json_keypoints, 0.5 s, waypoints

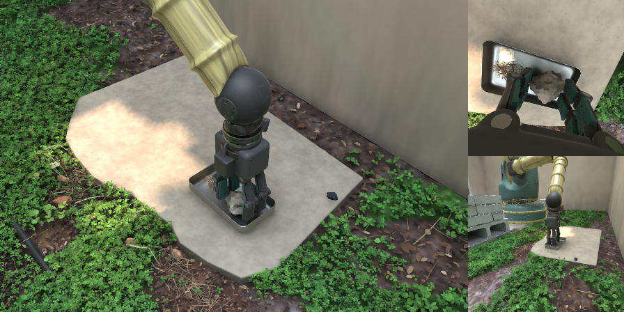R 686 -660 54, 0 0 -100, 1 -100 0, 58. Camera 278 -1078 721, 49 53 -69, 74 -67 1
{"arm": {"points": [685.8, -660.0, 174.3, 686.0, -621.5, 54.2, 686.4, -699.0, 54.4]}}

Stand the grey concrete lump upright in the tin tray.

{"arm": {"points": [686.0, -659.3, 171.6, 686.4, -625.8, 51.5, 686.8, -693.7, 51.8]}}
